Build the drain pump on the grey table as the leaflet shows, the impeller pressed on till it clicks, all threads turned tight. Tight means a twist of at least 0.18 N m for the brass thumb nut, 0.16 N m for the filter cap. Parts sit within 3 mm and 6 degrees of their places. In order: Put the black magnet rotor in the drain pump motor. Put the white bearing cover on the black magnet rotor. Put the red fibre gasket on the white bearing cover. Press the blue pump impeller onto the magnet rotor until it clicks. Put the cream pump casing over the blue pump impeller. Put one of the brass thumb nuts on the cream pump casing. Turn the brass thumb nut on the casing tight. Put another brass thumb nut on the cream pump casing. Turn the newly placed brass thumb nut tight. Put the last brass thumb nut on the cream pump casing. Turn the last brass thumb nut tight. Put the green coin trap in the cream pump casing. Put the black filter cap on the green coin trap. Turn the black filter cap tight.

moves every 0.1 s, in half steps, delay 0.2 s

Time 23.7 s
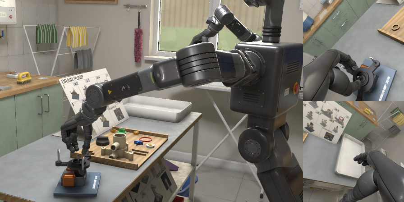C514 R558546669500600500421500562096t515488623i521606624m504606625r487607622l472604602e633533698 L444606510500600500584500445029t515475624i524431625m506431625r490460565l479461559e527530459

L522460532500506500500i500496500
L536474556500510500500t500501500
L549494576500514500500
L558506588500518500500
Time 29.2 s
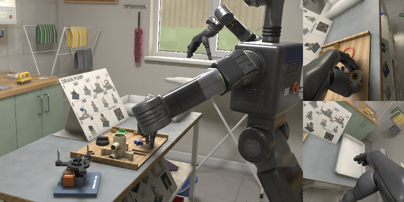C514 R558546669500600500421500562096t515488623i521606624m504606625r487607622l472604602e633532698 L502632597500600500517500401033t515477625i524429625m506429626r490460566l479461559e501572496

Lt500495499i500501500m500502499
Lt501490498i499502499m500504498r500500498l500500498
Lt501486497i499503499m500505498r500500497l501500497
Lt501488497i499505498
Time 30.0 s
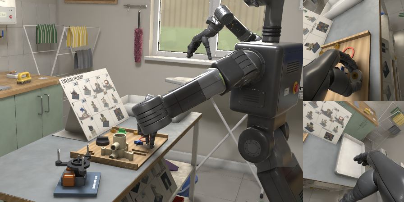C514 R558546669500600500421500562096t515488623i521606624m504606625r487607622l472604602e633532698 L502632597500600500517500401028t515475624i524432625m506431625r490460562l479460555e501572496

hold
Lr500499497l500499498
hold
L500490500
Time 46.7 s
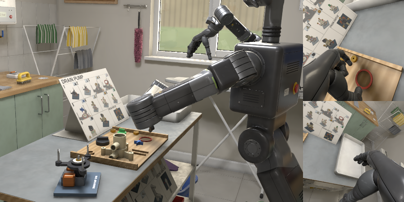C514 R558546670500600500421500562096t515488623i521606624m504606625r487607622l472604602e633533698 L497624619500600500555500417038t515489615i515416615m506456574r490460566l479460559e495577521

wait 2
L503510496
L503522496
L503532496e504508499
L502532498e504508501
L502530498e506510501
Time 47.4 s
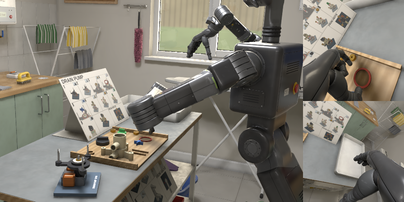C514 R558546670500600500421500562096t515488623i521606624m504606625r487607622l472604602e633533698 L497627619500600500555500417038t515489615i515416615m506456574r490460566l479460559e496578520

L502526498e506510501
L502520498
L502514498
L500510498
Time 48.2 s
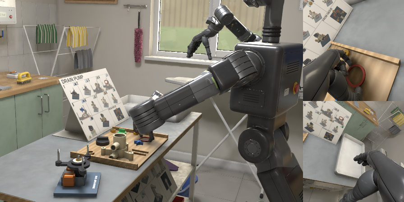C514 R558546669500600500421500562096t515488623i521606624m504606625r487607622l472604602e633533698 L497635619500600500555500417038t515490614i515416615m506456574r490460566l479460559e497581520

L500508498
L500504500t501496496i501504497
L502502500t500500501i500502499
L502502498t499498501i500504499m500500498r500500498l500500499
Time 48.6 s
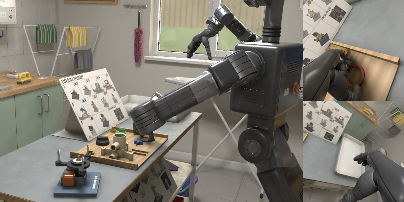C514 R558546670500600500421500562096t515488623i521606624m504606625r487607622l472604602e633533698 L497636619500600500555500417032t516485608i516420608m506456574r490460566l479460559e498581520

L502504498m500500497r500500497l500500498
L500506498m500500497l500500497
Lm500500497r500500497
L500506498
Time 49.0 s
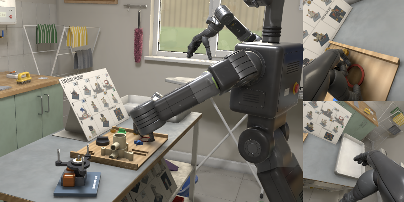C514 R558546669500600500421500562096t515488623i521606624m504606625r487607622l472604602e633533698 L497636619500600500555500417032t515486608i516420608m506456571r490460563l479460556e498581520

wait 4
L500504498
L500502498
L500498498
L500496498
L500492498
L500486498
L502476498
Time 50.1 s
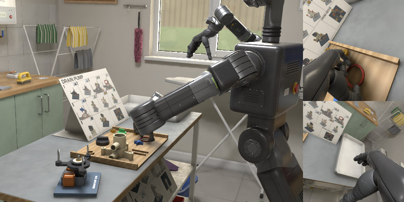C514 R558546670500600500421500562096t515488623i521606624m504606625r487607622l472604602e633533698 L497636619500600499555499417032t515486609i516421608m506456569r490460562l479460556e497581520

L502466498
L501450496
L497434493
L489422478500498500500
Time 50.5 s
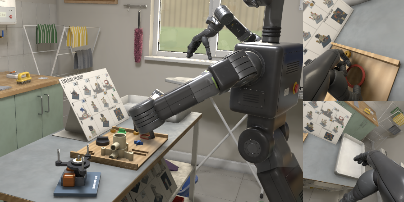C514 R558546670500600500421500562096t515488623i521606624m504606625r487607622l472604602e633533698 L497631619500600500555500417032t515486609i516421608m506456569r490460562l479460556e496579520

L482420459500494500500
L470432433500492500500e491450436
L460450413500492500500
L454470402500492500500t501497499i500502500m500500499r500499499l500499499
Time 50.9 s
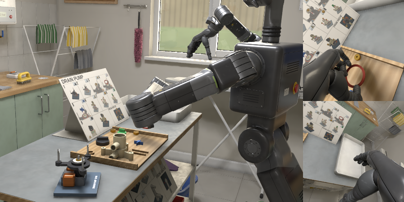C514 R558546670500600500421500562096t515488623i521606624m504606625r487607622l472604602e633533698 L494616613500600500557500418032t515486609i516421608m506456569r490460562l479460556e494571513

L454482400500492498500
L452486400498490498500
L452486400498490500500
L452484400500488500500
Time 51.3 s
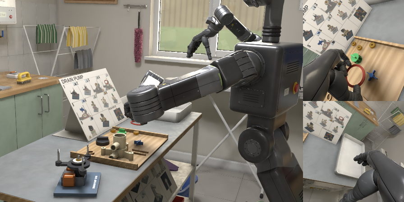C514 R558546669500600500421500562096t515488623i521606624m504606625r487607622l472604602e633533698 L485611594500600500562500422032t516486609i516421608m506456569r490459561l478459555e498562493

L454486400500488500500
L452486400500488500500
L452488400500488500500
L452486400500488500500
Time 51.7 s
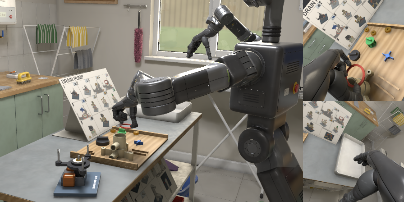C514 R558546669500600500421500562096t515488623i521606624m504606625r487607622l472604602e633533698 L475608574500600500568500427032t516486609i516421608m506456569r490459561l478459555e507551476

L454486402498488500500
L452486402498488500500
L452486402500488500500
L452486402500488500500e543462468
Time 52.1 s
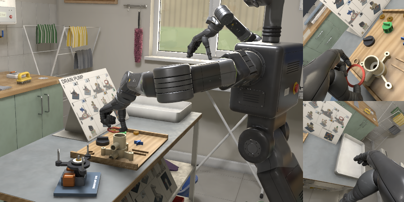C514 R558546669500600500421500562096t515488623i521606624m504606625r487607622l472604602e633533698 L464605551500600499575500434032t516486609i516421608m506456569r490459561l478459555e516539466

L454486402500488500500e540470474
L454484404500488500500
L455486406500490500500
L456486413500492502500
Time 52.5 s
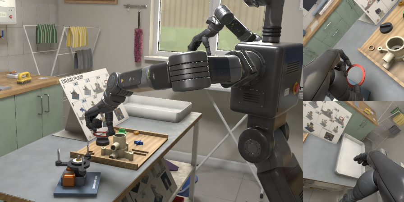C514 R558546669500600500421500562096t515488623i521606624m504606625r487607622l472604602e633533698 L456603533500600500580500439032t516486609i516421608m506456569r490459561l478459555e525533461

L461490421498494502500
L468500432498494500500
L474514446
L486528470500496500500
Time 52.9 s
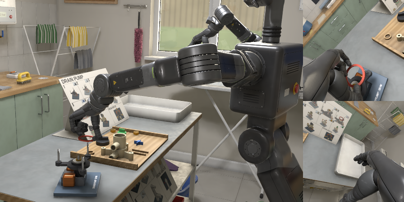C514 R558546669500600500421500562096t515488623i521606624m504606625r487607622l472604602e633533698 L447601515500600500583500444032t516486609i516421608m506456569r490459561l478459555e528530459

L494536487
L500536498
L500526500
L502514502
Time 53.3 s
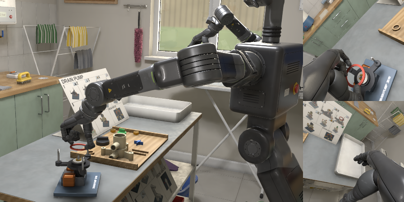C514 R558546669500600500421500562096t515488623i521606624m504606625r487607622l472604602e633533698 L444607509500600500584500446032t516486609i516421608m506456569r490459561l478459555e527531459

hold
L502498502
hold
hold
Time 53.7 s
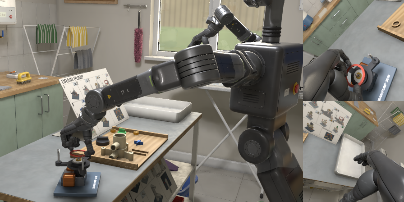C514 R558546669500600500421500562096t515488623i521606624m504606625r487607622l472604602e633533698 L444610509500600500584500446032t516486609i516421608m506456569r490459561l478459555e526531460

hold
hold
L501498504
hold
L501498504
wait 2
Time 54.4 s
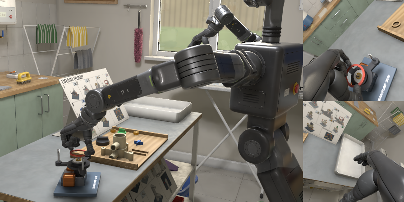C514 R558546669500600500421500562096t515488623i521606624m504606625r487607622l472604602e633533698 L444610509500600500584500446032t516486609i516421608m506456569r490459561l478459555e526531460

L500498502
L498498502
L498500502
L500504502
L502510502
L502510502
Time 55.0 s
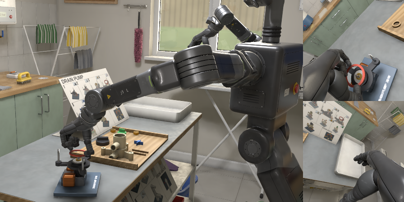C514 R558546669500600500421500562096t515488623i521606624m504606625r487607622l472604602e633533698 L444611509500600500584500446032t516486609i516421608m506456569r490459561l478459555e525532460

L502510502
L500510502
L502512500
L502510500
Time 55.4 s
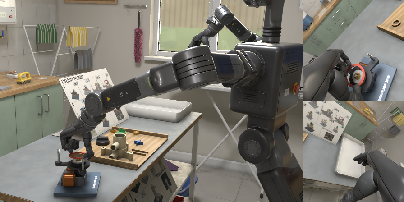C514 R558546669500600500421500562096t515488623i521606624m504606625r487607622l472604602e633533698 L444613509500600500584500446032t516486609i516421608m506456569r490459561l478459555e525533460

L502510502
L500510502
L500510502
L502510502
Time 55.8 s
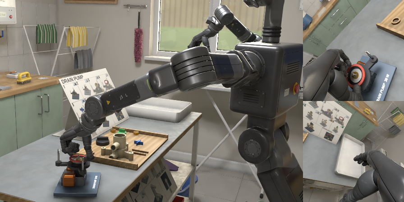C514 R558546669500600500421500562096t515488623i521606624m504606625r487607622l472604602e633533698 L444616509500600500584500446032t516486609i516421608m506456569r490459561l478459555e524533461

L502510502
L502510500
L500506500
L502498502
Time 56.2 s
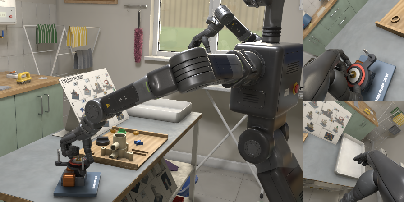C514 R558546669500600500421500562096t515488623i521606624m504606625r487607622l472604602e633533698 L444618509500600500584500446032t516486609i516421608m506456569r490459561l478459555e523534461

hold
hold
Lt499498500i501504499
hold
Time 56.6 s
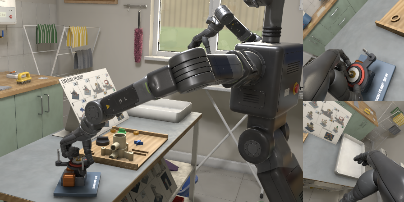C514 R558546669500600500421500562096t515488623i521606624m504606625r487607622l472604602e633533698 L444619509500600500584500446032t516486608i516421608m506456569r490459561l478459555e523534461

hold
Li500503500
Lt500499500i500501500
Lt501500500i500499500
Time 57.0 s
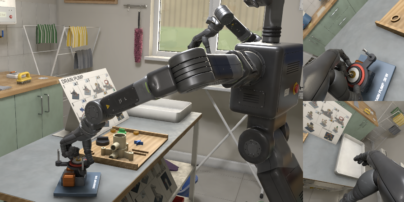C514 R558546669500600500421500562096t515488623i521606624m504606625r487607622l472604602e633533698 L444618510500600500584500446032t515486609i516421608m506456569r490459561l478459555e523534461

Lt500501502i500499502
Lt500502503i500498503
Lt499502503i499497504
L502498500t499503504i500498503
